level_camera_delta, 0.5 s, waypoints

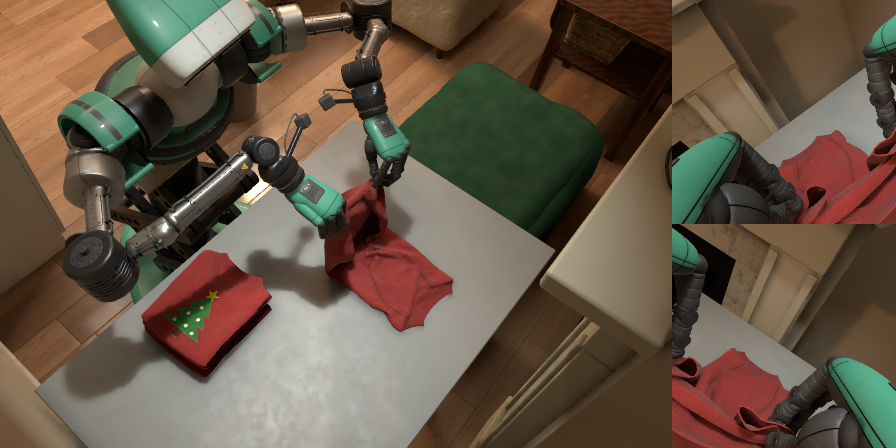R 47 990 679, 22 97 9, 83 -14 -54, 0, tips 16 39 124, 22 53 126, 4 53 124, -13 46 122, -27 49 109. L 137 986 778, -5 97 -23, -63 15 76, 0, tips 14 -46 123, 22 -50 125, 2 -52 126, -12 -47 122, -27 -49 109. Base. Camera 1952, 4 83 56, 100 -5 0

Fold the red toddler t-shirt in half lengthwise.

R496513503500500501500t503535481i496477489m500492496l500501500 L496512504500500500500t505469482i497521489m502511494r500500500l500500500 B500500500
